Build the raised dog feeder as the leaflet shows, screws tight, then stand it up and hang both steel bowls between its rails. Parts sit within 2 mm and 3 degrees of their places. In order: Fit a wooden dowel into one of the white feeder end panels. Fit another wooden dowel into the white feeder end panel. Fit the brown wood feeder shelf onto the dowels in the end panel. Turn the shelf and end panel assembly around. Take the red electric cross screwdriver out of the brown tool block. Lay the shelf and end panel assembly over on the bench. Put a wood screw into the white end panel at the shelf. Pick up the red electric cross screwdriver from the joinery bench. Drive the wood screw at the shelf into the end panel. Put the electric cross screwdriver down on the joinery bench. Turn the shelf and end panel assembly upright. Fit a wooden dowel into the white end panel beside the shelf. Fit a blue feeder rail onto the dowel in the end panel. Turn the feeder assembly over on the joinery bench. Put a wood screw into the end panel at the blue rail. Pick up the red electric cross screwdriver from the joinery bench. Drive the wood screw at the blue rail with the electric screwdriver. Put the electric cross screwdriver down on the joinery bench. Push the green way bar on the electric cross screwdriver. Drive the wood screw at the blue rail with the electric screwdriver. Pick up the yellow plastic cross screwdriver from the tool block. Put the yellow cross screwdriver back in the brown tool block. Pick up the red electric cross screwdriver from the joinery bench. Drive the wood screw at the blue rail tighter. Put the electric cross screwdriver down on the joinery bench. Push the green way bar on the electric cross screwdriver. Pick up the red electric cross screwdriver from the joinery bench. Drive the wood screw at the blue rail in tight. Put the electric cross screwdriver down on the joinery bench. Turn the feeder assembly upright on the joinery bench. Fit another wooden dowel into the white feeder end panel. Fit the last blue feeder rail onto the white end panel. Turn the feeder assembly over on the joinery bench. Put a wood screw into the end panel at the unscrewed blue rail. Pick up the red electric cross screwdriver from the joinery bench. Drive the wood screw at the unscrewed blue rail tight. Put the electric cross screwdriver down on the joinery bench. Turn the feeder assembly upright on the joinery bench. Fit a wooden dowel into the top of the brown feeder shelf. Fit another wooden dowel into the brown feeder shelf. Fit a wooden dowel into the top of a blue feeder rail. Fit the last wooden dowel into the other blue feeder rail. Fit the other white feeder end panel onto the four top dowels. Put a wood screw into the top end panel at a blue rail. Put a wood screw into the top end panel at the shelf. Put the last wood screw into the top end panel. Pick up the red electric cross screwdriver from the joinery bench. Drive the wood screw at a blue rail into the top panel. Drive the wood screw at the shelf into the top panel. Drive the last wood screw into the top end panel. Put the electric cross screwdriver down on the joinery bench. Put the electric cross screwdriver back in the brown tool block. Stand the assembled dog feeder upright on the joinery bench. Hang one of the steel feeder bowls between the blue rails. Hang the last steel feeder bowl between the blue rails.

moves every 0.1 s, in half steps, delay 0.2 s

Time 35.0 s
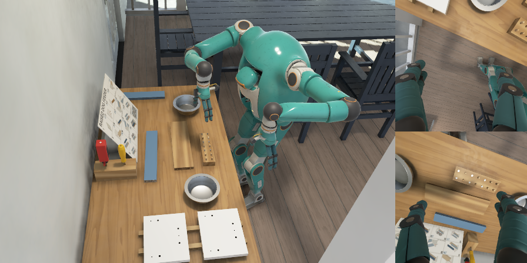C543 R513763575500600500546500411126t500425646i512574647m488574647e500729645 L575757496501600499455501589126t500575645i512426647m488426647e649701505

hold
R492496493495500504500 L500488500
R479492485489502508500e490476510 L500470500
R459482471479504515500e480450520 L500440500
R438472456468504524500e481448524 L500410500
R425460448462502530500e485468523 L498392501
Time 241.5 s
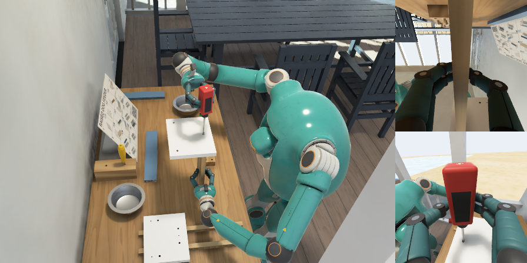C543 R512690497541517410409499458035t500474644i512526646m488526646e522725599 L512785494486499599401495486011t500514645i512485646m488486646e575763391

R497522500
hold
hold
R498522497
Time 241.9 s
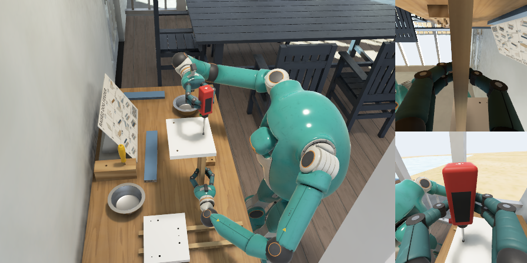C543 R512690497541517410409499458035t500474644i512526646m488526646e522725599 L512785494486499599401495486011t500514645i512485646m488486646e575763391

hold
hold
R499522498
hold
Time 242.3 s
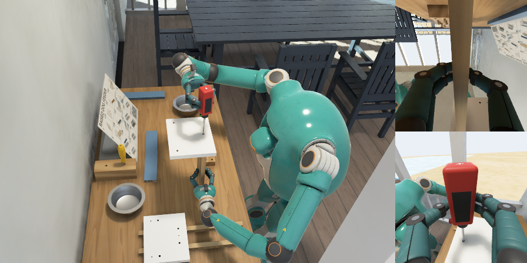C543 R512690497541517410409499458035t500474644i512527646m488526646e522725599 L512785494486499599401495486011t500514645i512485646m488486646e575763391

R497522500
R496522498
R496522498
hold
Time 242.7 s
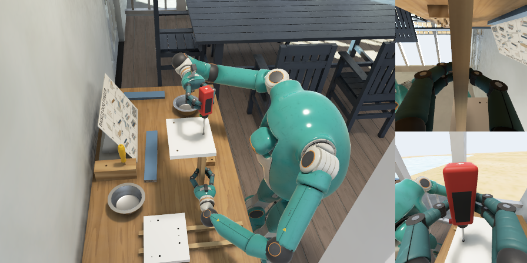C543 R512690497541517411409499458035t500475644i512527646m488527646e522726599 L512785494486499599401495486011t500514645i512485646m488486646e575763391

R499522498
R499522498 Li500534479m500527486
R496524498
hold
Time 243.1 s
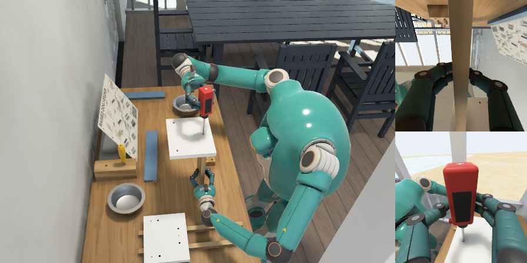C543 R512691497542517411409499458035t500475644i512527646m488527647e522726599 L512785494486499599401495486011t500514645i512485646m488486646e575763391

hold
R499524498
hold
R497524500
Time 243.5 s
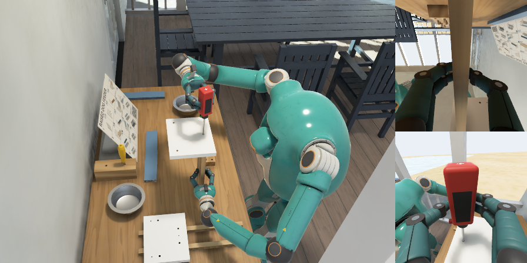C543 R512691497542517411409498458035t500475644i512527647m488527647e522726599 L512785494486499599401495486011t500514645i512485646m488486646e575763391

R496524498
R496524498
hold
R496524498
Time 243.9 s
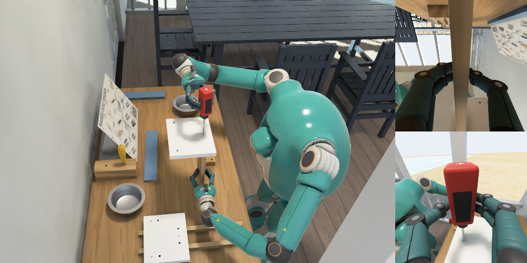C543 R512691497542517411409498458035t500475644i512527647m488527647e522726599 L512785494486499599401495486011t500514645i512485646m488486646e575763391

R496526498
hold
hold
hold
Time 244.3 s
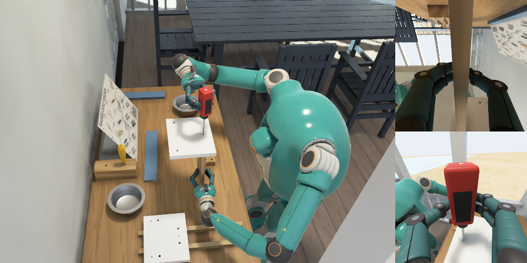C543 R512691497542516411409498457035t500475644i512527647m488527647e522726599 L512785494486499599401495486011t500514645i512485646m488486646e575763391

R496526498
hold
R496526498 Lt500465479i500532482m500524488
hold
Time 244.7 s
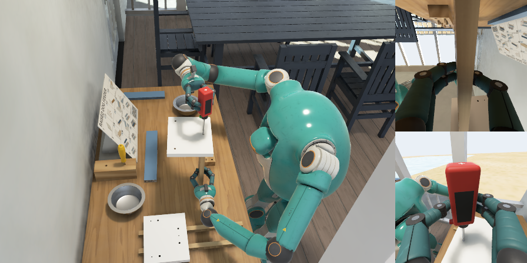C543 R512692497542516411410498457035t500476643i512528647m488528647e522727599 L512785494487499599401495487011t500516646i512487645m488488645e575763391

hold
Lt500463477i500530483m500522489
hold
hold
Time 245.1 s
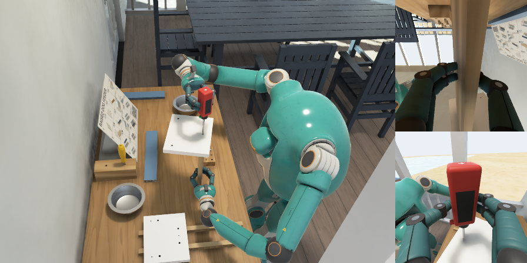C543 R512692497542516411410498457035t500477642i512529648m488529648e522727599 L512785494487500599401495487012t500517646i512488644m488489644e575763392

hold
hold
hold
hold
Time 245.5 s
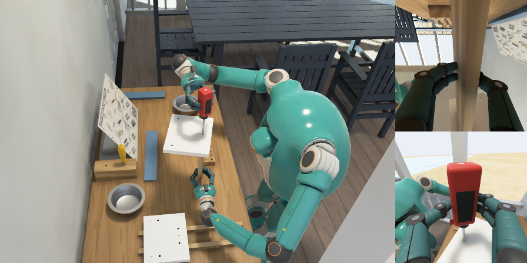C543 R512692497542516411410498457035t500477642i512529648m488529648e522727599 L512785494487500599401495487012t500517646i512487644m488489644e575763392

hold
Li500529484m500522490
hold
R496526498
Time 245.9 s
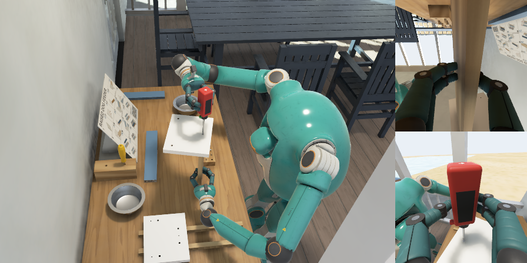C543 R512692497542516411410498457035t500477642i512529648m488529648e522727599 L512785494487500599401495487012t500517646i512487644m488489644e575763392

hold
hold
R496520498
R496512498 Lt500462476m500521491
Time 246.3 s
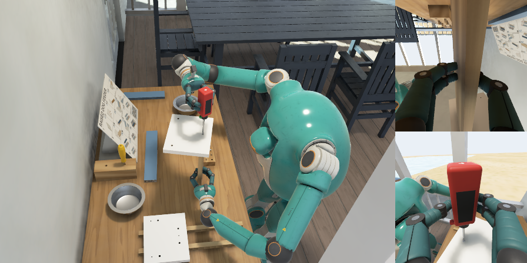C543 R512692497542516411410498457035t500477642i512529648m488529648e522727599 L512785494487500599401495487012t500517646i512487644m488489644e575763392

R496496498
R497478500
R500462500
R503456500e496466498
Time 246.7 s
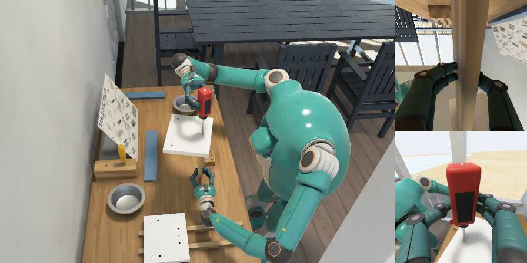C543 R511691497542518411409499458035t500477643i512529647m488529648e521726599 L512785494487499599401495487012t500516646i512487644m488488645e575763391

R501470502t500534483i500467487m500467487 Li500531483m500523489
R498484501
hold
hold
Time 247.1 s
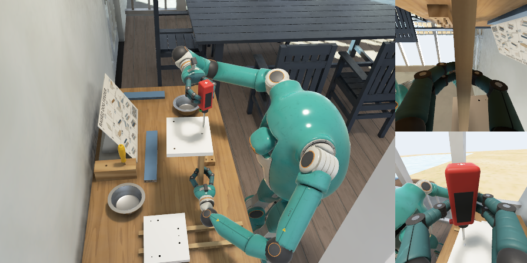C543 R511683497541518411409499458035t500476643i512528647m488528647e520719598 L512785494486499599401495486011t500515645i512486645m488487646e575763391

hold
R500500500
hold
hold
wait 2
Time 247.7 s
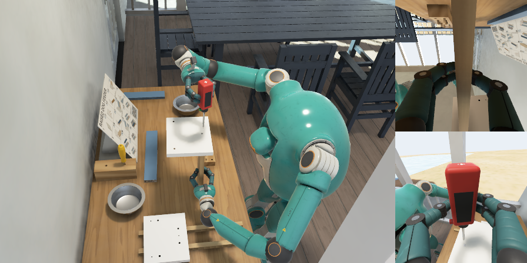C543 R511683497541518411409499458035t500476643i512528647m488528647e520719598 L512785494486499599401495486011t500515645i512486645m488487646e575763391

hold
R500502500
R500504500
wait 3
R499494508503502500500
R494488522506506501500
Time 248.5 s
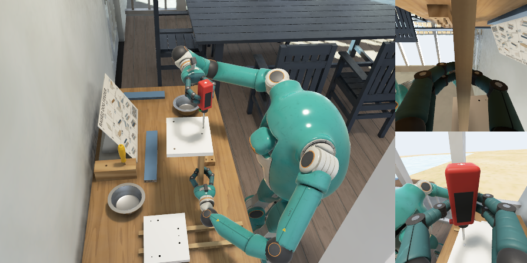C543 R511683497541518411409499458035t500476643i512528647m488528647e520720598 L512785494486499599401495486011t500515645i512486645m488487646e575763391

R484488549512512503500
R476496575519518506500t500535482
R470508591525524507500
R469522597528526507500
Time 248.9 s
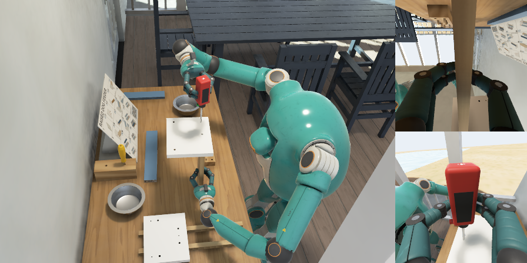C543 R509682504535525410407501464035t500476643i512528647m488528647e522716602 L512785494486499599401495486011t500515645i512486645m488487646e575763391

R474546586529522506500e546476563
R480572571532516504500e545486554
R487590557532512504500
R489602550535512504500
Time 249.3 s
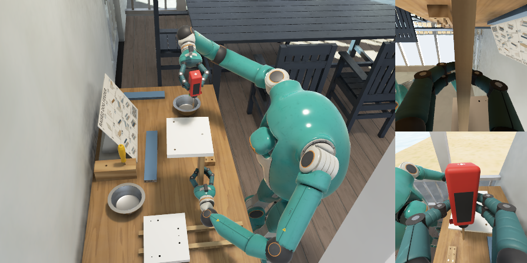C543 R502690523517545412402502481035t500476643i512528647m488528647e531710616 L512785494486499599401495486011t500515645i512486645m488487646e575763391

R490606547534512502500
R491608549534510502500
R491606549534510502500 Lt500464476i500531484
R492606546534510502500
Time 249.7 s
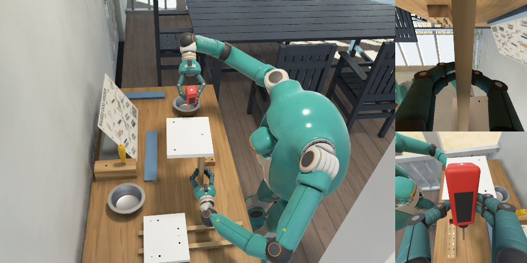C543 R499713535509566425400503491035t500476643i512528647m488528647e539711624 L512785494486499599401495486011t500515645i512486645m488487646e575763391

R492606546532510504500e521502519
R492606546532510504500e519502516
R492604546535510504500e513506511
R492604546535510504500e506510505
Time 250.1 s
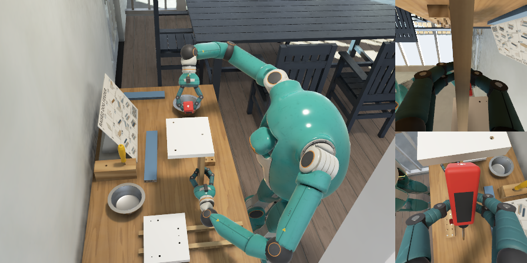C543 R497737545502582443400502499035t500476643i512528647m488528647e544712629 L512785494487499599401495487011t500514645i512485646m488487646e575763391

R490606544534508502500e501518502
R486608545535506504500e494524495 Li500532483m500525488
R481606541536500506500e485528486
R478608538538494504500e477534479
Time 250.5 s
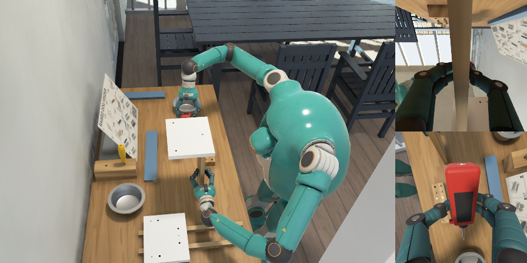C543 R494761555497594466400499506035t500476643i512528647m488528647e546715631 L512785494487499599401495487011t500514645i512485646m488486646e575763391

R474606536538490504500e473538473
R473610537539490506500e471542471
R474608536538490507500e475544469
R478604534534490505500e476544468
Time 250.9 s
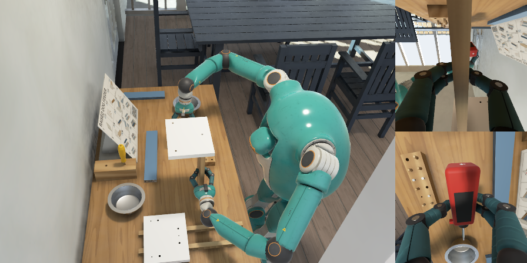C543 R489785564494600493400494500035t500476643i512528647m488528647e541722627 L512785494487499599401495486011t500514645i512485646m488486646e575763391

R482586526525492504500
R489576515517494503500
R495554506510498503500
R500538503
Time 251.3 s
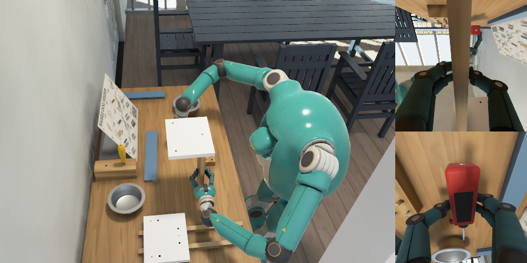C543 R484808571491598515401492492035t500476643i512528647m488528647e536734619 L512785494487499599401495486011t500514645i512485646m488486646e575763391

R500520500
R502510499
hold
hold
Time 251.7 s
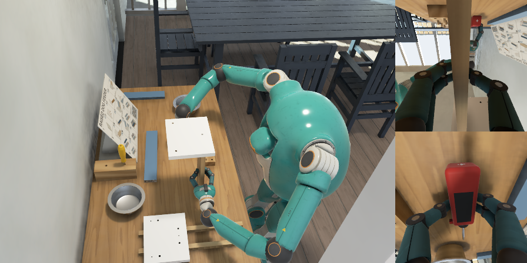C543 R484814572490598517401492492035t500476643i512528647m488528647e536736618 L512785494486499599401495486011t500514645i512485646m488486646e575763391

R502504499t500526489i500477493m500476493
Rt500508498i500493499m500493499
Rt500499500i500501500m500501500
Rt500498500i500502500m500502500
Rt500497500i500503500m500503500
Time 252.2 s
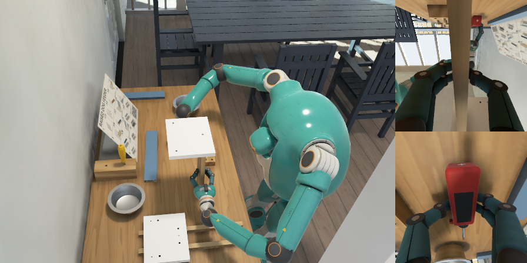C543 R484814572490598517401491492037t500475643i512530648m488530648e536736618 L512785494487499599401495486011t500514645i512485646m488486646e575763391

Rt500496501i500504500m500504500
Rt500486501i500510499m500510499
Rt500488501i500508499m500508499
Rt500491501i500505499m500505499
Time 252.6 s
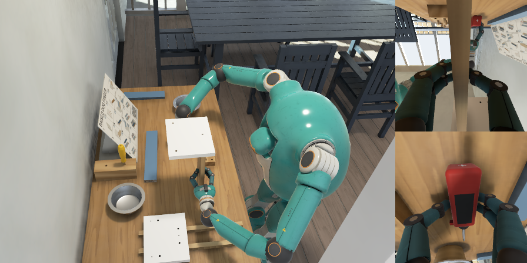C543 R484814572490598517401491492045t500471644i512533648m488533648e536737618 L512785494486499599401495486011t500514645i512485646m488486646e575763391

hold
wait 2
R500498500
R502490499i500499500
R502478496
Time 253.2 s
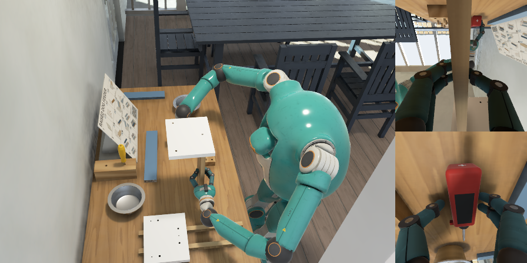C543 R484814572490598517401492492062t500460645i512540647m488540647e536737618 L512785494486499599401495486011t500514645i512485646m488486646e575763391

R502458493
R504446492
R506454491
R505470494
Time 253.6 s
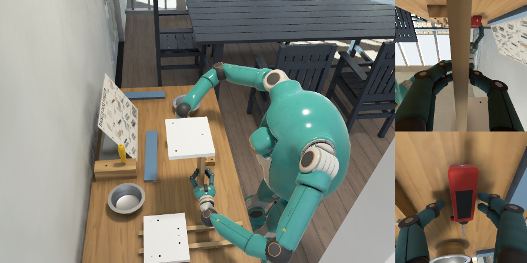C543 R484809571490598517401491492062t500460645i512539647m488540647e536734618 L512785494487499599401495486011t500514645i512485646m488486646e575763391

R502484496
R500494500
hold
hold
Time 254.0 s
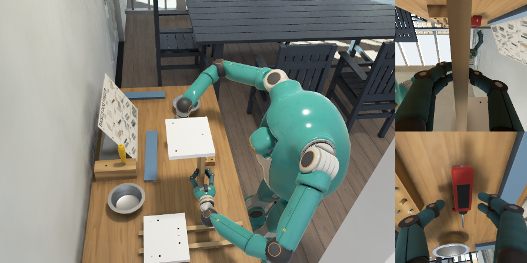C543 R485802570490598517401491492062t500460645i512539647m488540647e535731619 L512785494486499599401495486011t500514645i512485646m488486646e575763391

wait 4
R518492504498506497500t500505500i500495500m500495500
R536486508496516491500
R561478515490528483500t500505500i500495500m500495500
R579474516488540477500t500505500i500495500m500495500
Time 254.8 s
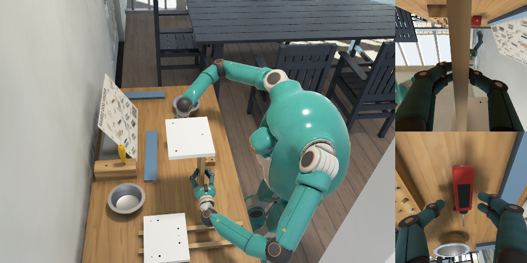C543 R487801570491598517401492493060t500461645i512538647m488539647e536731620 L512785494487499599401495487011t500514645i512485646m488486646e575763391

R578474505488546474500t500500501i500499500m500499500
R565482487490548470500t500510499i500492499m500492499
R549488472492548469500t500502500i500498500m500497500
R537494463492548469500t500510498i500492499m500492499 Lt500465477m500526487
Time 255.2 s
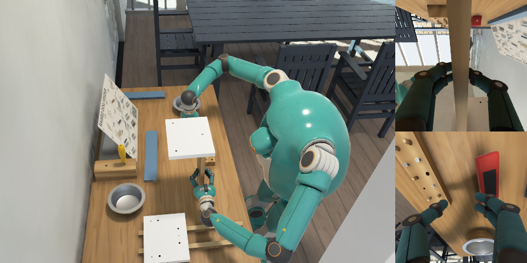C543 R502796572510599509402508520049t500466645i512533647m488533647e541727626 L512785494486499599401495486011t500514645i512485646m488486646e575763391

R536496458492548469500t500497500i500501500m500501500
R538494460492548469500
R538494460492548469500t500495501
R535494460492546469500
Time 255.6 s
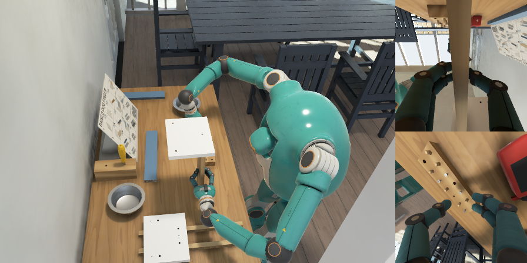C543 R512794565533594495420531551037t500473644i512527646m488528646e540730625 L512785494486499599401495486011t500514645i512485646m488486646e575763391

R534494458494546468500
R532490459495544466500
R529488459496544464500
R526486458494542462500
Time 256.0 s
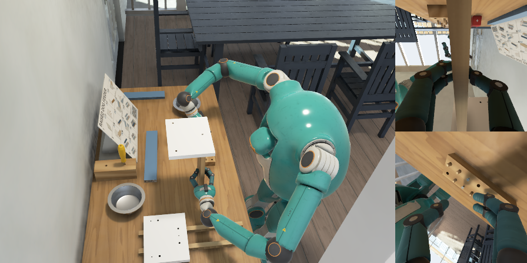C543 R521792554551582473457552574045t500468645i512530646m488530646e542735624 L512785494486499599401495486011t500514645i512485646m488486646e575763391

R525486457493540460500
R525486457493540460500
R525486457494540462500
R526484458494540462500
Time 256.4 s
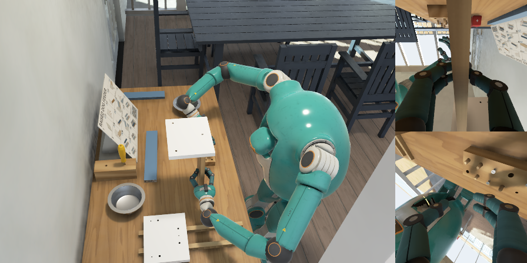C543 R526789546560566455492561579045t500468645i512530646m488531646e543738624 L512785494486499599401495486011t500514645i512485646m488486646e575763391

R528484457495540459500
R526484458495540459500
R521482457494540462500e527510517
R513480461493542460500
